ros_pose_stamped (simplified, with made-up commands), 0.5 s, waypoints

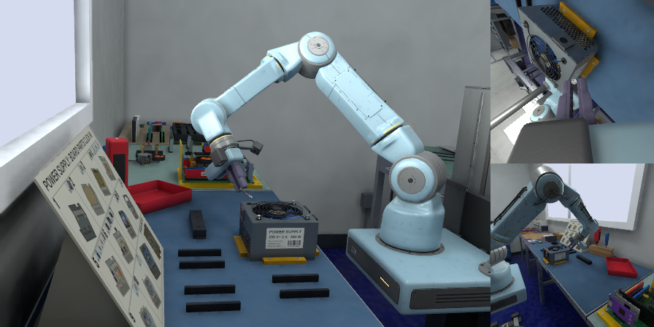R 496 -22 119, -36 56 -75, 47 -58 -66, 8. Base. Camera 693 1067 411, -18 -96 -21, -98 17 6
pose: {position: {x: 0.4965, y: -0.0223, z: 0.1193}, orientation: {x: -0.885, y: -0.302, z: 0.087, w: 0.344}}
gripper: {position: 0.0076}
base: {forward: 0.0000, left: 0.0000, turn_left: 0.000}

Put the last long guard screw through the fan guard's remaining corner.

pose: {position: {x: 0.4921, y: -0.0119, z: 0.1364}, orientation: {x: -0.817, y: -0.458, z: 0.000, w: 0.350}}
gripper: {position: 0.0054}
base: {forward: 0.0000, left: 0.0002, turn_left: 0.000}
